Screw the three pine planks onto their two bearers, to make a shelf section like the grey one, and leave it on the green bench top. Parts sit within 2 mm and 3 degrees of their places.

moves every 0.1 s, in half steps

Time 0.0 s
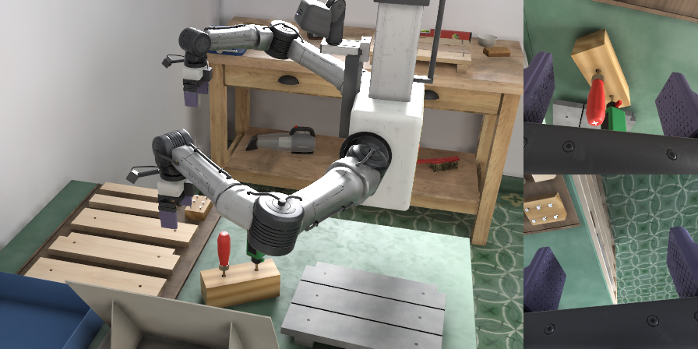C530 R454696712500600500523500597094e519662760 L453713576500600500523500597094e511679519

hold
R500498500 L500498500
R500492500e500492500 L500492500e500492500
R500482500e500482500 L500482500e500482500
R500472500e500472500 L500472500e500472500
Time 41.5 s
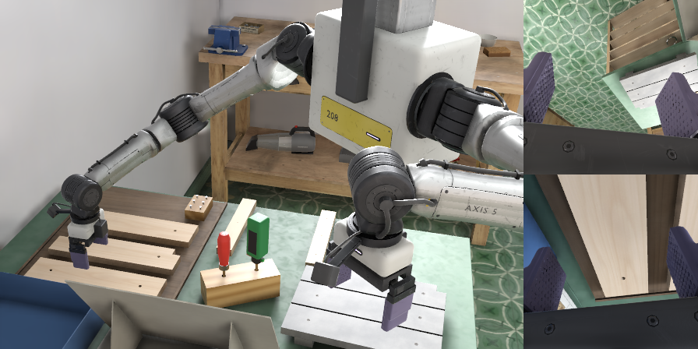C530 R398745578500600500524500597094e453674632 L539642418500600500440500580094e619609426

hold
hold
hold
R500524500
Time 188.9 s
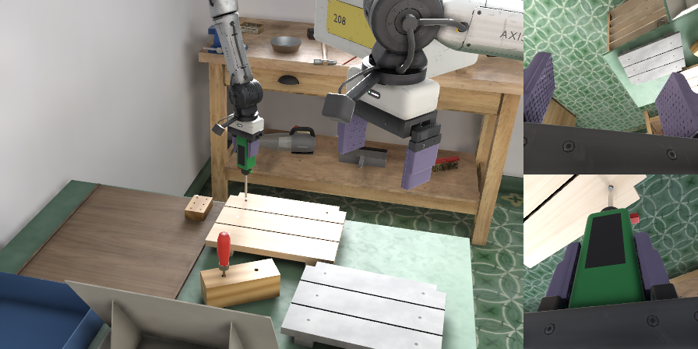C530 R493718667501600499421501561042e475594684 L538589419500600500440500580094e619556426

hold
hold
R501520497
hold
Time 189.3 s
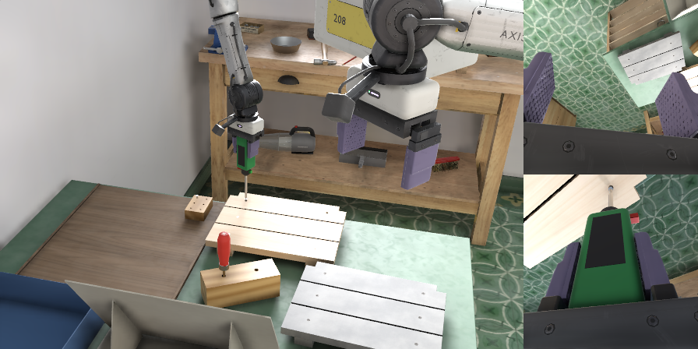C530 R493718667501600499421501561042e475594684 L538589419500600500440500580094e619556426

hold
hold
R502518499
R502518499
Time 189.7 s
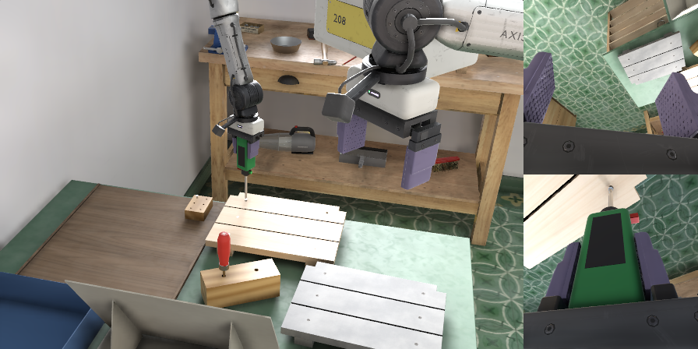C530 R493718667500600499421501561042e475594684 L538589419500600500440500580094e619556426

R501518497
R501518497
R501518497
R502518499
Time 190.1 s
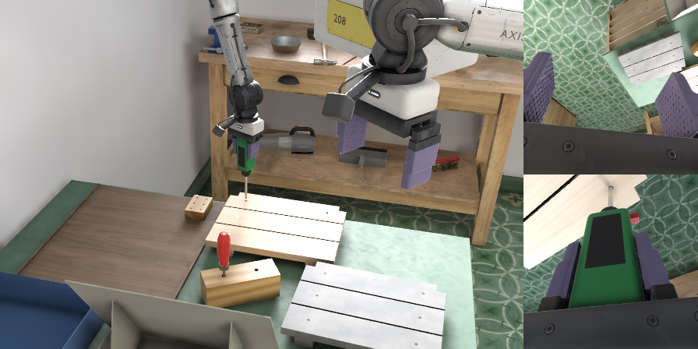C530 R493719667501600500421501561042e475595684 L538589419500600500440500580094e619556426

R501518497
R501518497
R501518497
hold
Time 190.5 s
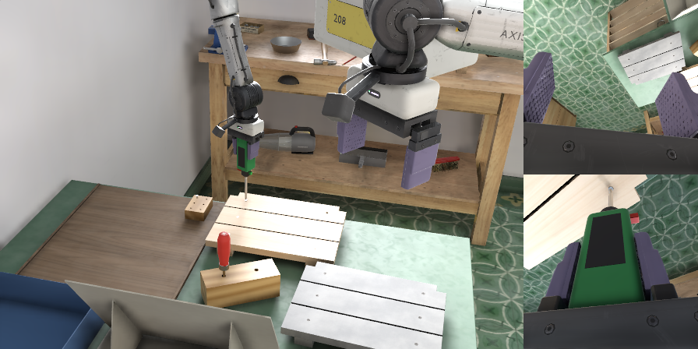C530 R493719667501600499421501561042e475595684 L538589419500600500440500580094e619556426

R501518497
R501518497
hold
R502518499
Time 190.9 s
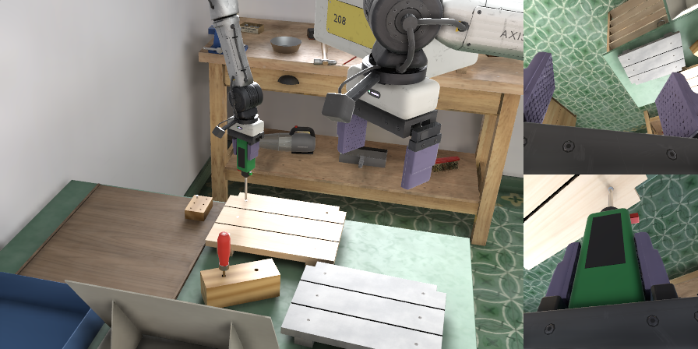C530 R493720667501600500421501561042e475595684 L538589419500600500440500580094e619556426

R502518499
R501518497
R501518497
hold
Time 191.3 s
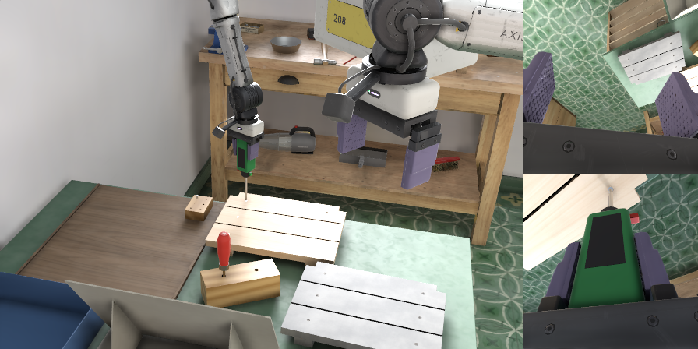C530 R493720667501600499421501561042e475596684 L538589419500600500440500580094e619556426

hold
hold
hold
hold
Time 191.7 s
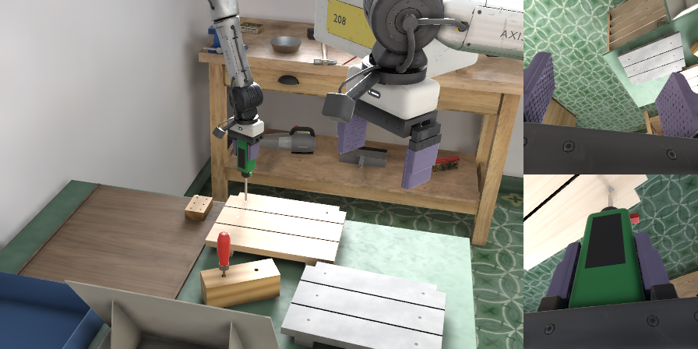C530 R493720667500600499420501561042e475596684 L538589419500600500440500580094e619556426

R501492497
R499468498
R483448501
R460446508
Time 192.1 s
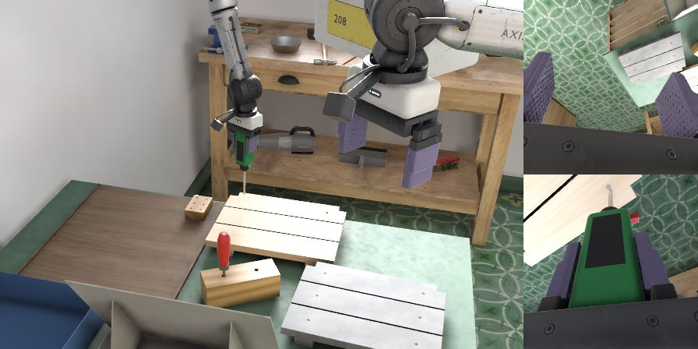C530 R490713667500600500422500562042e474590685 L539589418500600500440500580094e619556426

R432468510
R411490513
R400500513
R401502515
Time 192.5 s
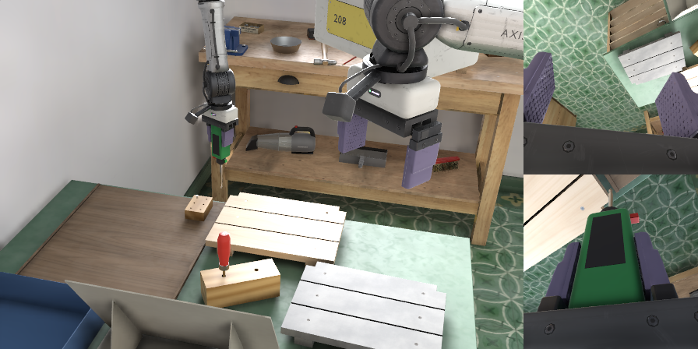C530 R472710670500600500422500562042e470584684 L539589418500600500440500580094e619556426

R411504513
R424508511
R438514509
R461522507
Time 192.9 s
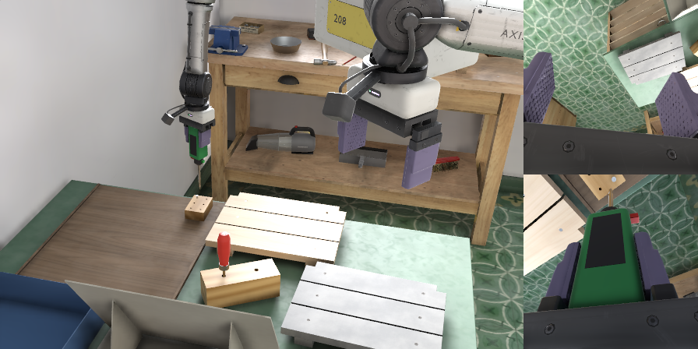C530 R456713672500600500422500562042e467586681 L539589418500600500440500580094e619556426

R483526501
R496518500
R498506501
R499500503
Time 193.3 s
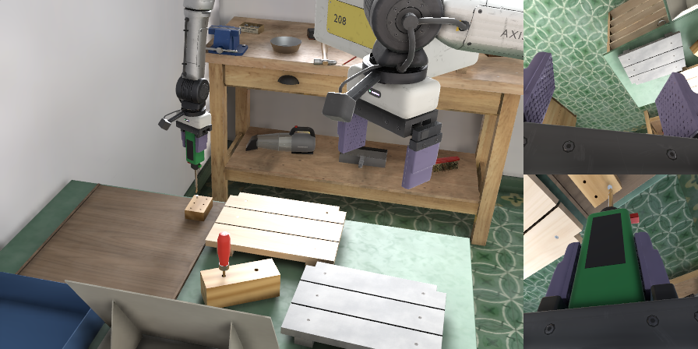C530 R455717672500600500422500562042e466590679 L539589418500600500440500580094e619556426

hold
hold
hold
R501504502
R501508502
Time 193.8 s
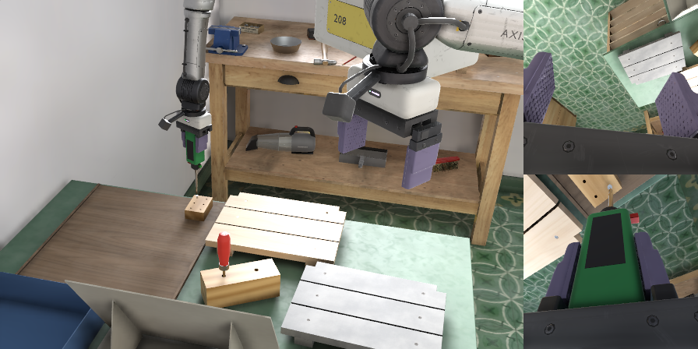C530 R455717673500600500422500562042e466590679 L539589418500600500440500580094e619556426

R500510500
R500508500
R500506500
R499510498
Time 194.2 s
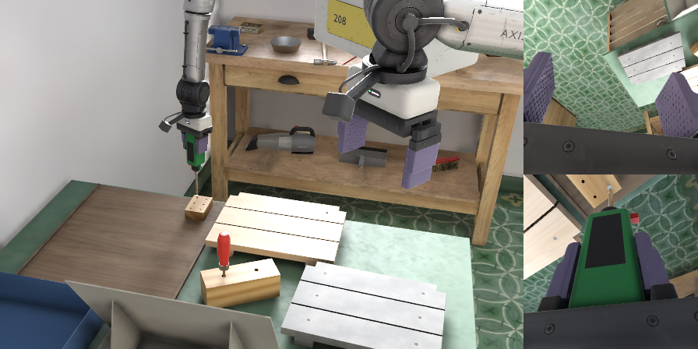C530 R455718673500600500422500562042e466592678 L538589419500600500440500580094e619556426

hold
hold
hold
hold
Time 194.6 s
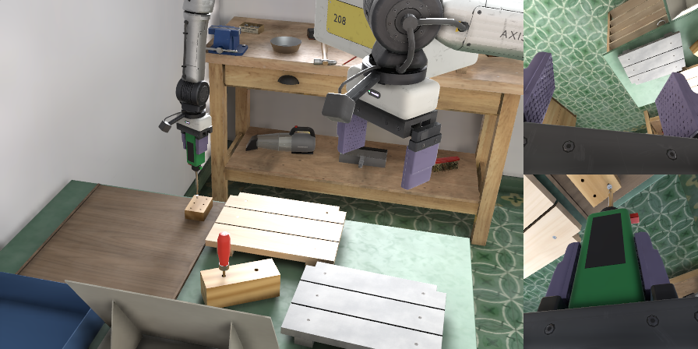C530 R455718673501600501422500562042e466592678 L538589419500600500440500580094e619556426

hold
hold
hold
hold
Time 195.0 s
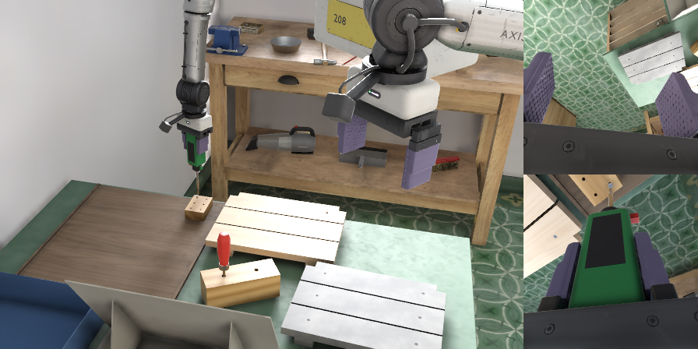C530 R456719673501600501422500562042e466592678 L539589419500600500440500580094e619556426

hold
hold
hold
hold
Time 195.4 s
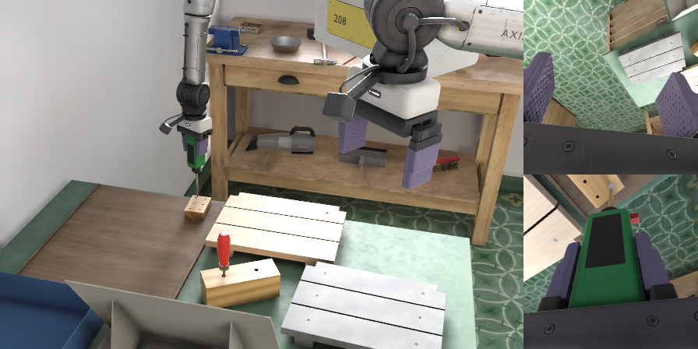C530 R455720672500600500422500562042e466593678 L539589418500600500440500580094e619556426

hold
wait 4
R498492501
R498484501
R499482503
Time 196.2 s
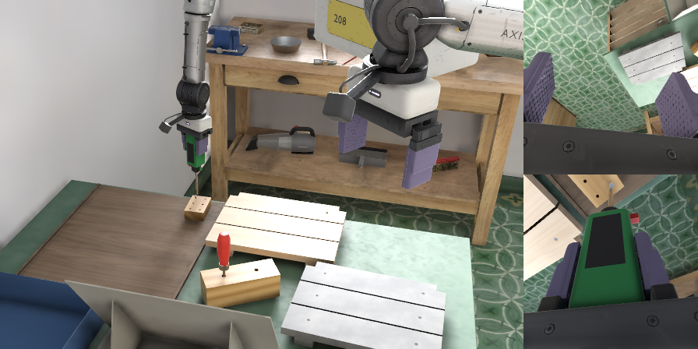C530 R455718672500600500422500562042e466591678 L539589418500600500440500580094e619556426

R501486502
R502492499
R500494500
hold
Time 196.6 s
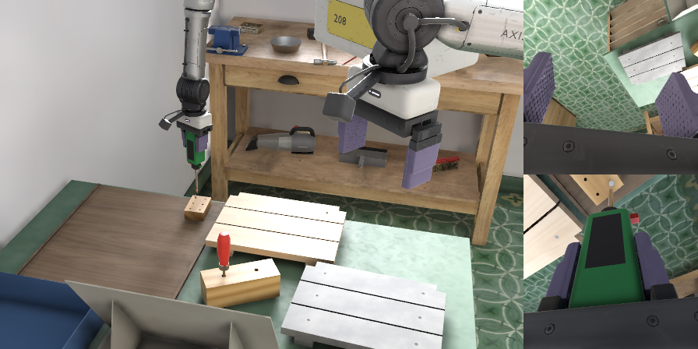C530 R455717672500600500422500562042e466590679 L539589418500600500440500580094e619556426

hold
R496498500
R492498497
hold
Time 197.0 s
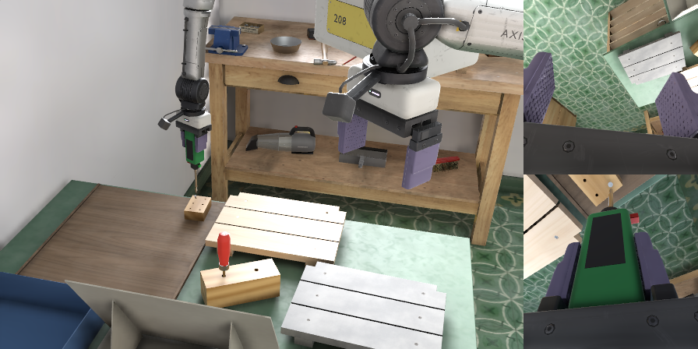C530 R455716672500600500422500562042e466590679 L539589418500600500440500580094e619556426

R497500499
hold
hold
R498502501
